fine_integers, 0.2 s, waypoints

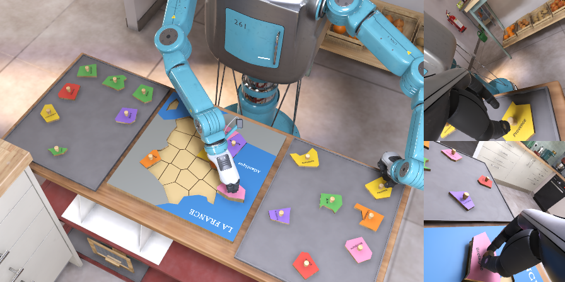R 587 141 55, -8 8 -99, 72 69 0, 1, tips 15 35 124, 16 59 126, 6 44 63. L 367 535 71, -1 0 -100, 84 54 0, 14, tips 15 -26 124, 15 -67 125, 6 -43 74. Base. Camera 1258 395 1281, -52 -25 -81, -45 90 1
58710,14137,5535,-11929,-27911,-678,127,1539,3513,12448,1564,5867,12586,646,4412,6322,36720,53540,7098,-15114,-27495,51,1375,1490,-2638,12437,1526,-6708,12501,589,-4318,7391,0,0,0

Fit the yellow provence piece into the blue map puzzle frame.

58978,14047,4735,-11951,-27889,-691,0,1618,4320,12229,1670,5063,12347,637,4409,6304,36899,53629,3498,-15080,-27529,-25,372,1502,-3405,12440,1539,-6117,12510,625,-4273,7355,-41,64,-3
